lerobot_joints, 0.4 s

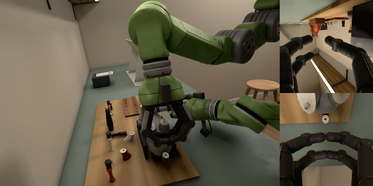R joints -14 27 39 48 143 137 -25, 611 -7 112, 3 26 -97, -99 14 0, 0, tips 18 -8 130, 18 7 130, -18 5 129, -18 -5 130. L joints -30 3 4 92 74 -50 -143, 494 -216 80, 37 -90 -22, 93 36 7, 21, tips 18 4 145, 18 -33 147, -18 -33 146, -18 106 125. Torso joints 688. Base. Camera 733 260 359, -24 -89 -38, -94 31 -12
{"right_j1.pos": -13.6, "right_j2.pos": 26.6, "right_j3.pos": 38.8, "right_j4.pos": 48.1, "right_j5.pos": 142.7, "right_j6.pos": 137.1, "right_j7.pos": -24.8, "right_grip.pos": 0, "right_thumb_x.pos": 18.1, "right_thumb_y.pos": -8.3, "right_thumb_z.pos": 129.5, "right_index_x.pos": 18.4, "right_index_y.pos": 6.6, "right_index_z.pos": 129.8, "right_middle_x.pos": -18.4, "right_middle_y.pos": 5.3, "right_middle_z.pos": 129.1, "right_ring_x.pos": -18.4, "right_ring_y.pos": -5.3, "right_ring_z.pos": 129.6, "left_j1.pos": -30.2, "left_j2.pos": 3.0, "left_j3.pos": 3.7, "left_j4.pos": 92.1, "left_j5.pos": 73.7, "left_j6.pos": -49.9, "left_j7.pos": -143.1, "left_grip.pos": 17, "left_thumb_x.pos": 18.4, "left_thumb_y.pos": 4.3, "left_thumb_z.pos": 145.1, "left_index_x.pos": 18.4, "left_index_y.pos": -32.9, "left_index_z.pos": 146.8, "left_middle_x.pos": -18.4, "left_middle_y.pos": -32.8, "left_middle_z.pos": 146.5, "left_ring_x.pos": -18.4, "left_ring_y.pos": 106.4, "left_ring_z.pos": 125.5, "t1.pos": 688.4, "forward.pos": 0.0, "left.pos": 0.0, "turn_left.pos": 0.0}

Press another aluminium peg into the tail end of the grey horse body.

{"right_j1.pos": -13.4, "right_j2.pos": 26.4, "right_j3.pos": 34.8, "right_j4.pos": 49.2, "right_j5.pos": 146.5, "right_j6.pos": 131.5, "right_j7.pos": -21.9, "right_grip.pos": 0, "right_thumb_x.pos": 18.4, "right_thumb_y.pos": -0.6, "right_thumb_z.pos": 124.4, "right_index_x.pos": 16.4, "right_index_y.pos": -5.4, "right_index_z.pos": 122.8, "right_middle_x.pos": -18.4, "right_middle_y.pos": -6.3, "right_middle_z.pos": 121.0, "right_ring_x.pos": -18.4, "right_ring_y.pos": 7.3, "right_ring_z.pos": 122.1, "left_j1.pos": -29.9, "left_j2.pos": 3.2, "left_j3.pos": 3.1, "left_j4.pos": 90.7, "left_j5.pos": 75.5, "left_j6.pos": -50.2, "left_j7.pos": -141.3, "left_grip.pos": 17, "left_thumb_x.pos": 18.4, "left_thumb_y.pos": 4.8, "left_thumb_z.pos": 145.3, "left_index_x.pos": 18.4, "left_index_y.pos": -33.0, "left_index_z.pos": 146.7, "left_middle_x.pos": -18.4, "left_middle_y.pos": -33.1, "left_middle_z.pos": 146.7, "left_ring_x.pos": -18.4, "left_ring_y.pos": 106.5, "left_ring_z.pos": 125.3, "t1.pos": 687.8, "forward.pos": -0.2, "left.pos": -0.2, "turn_left.pos": 0.0}
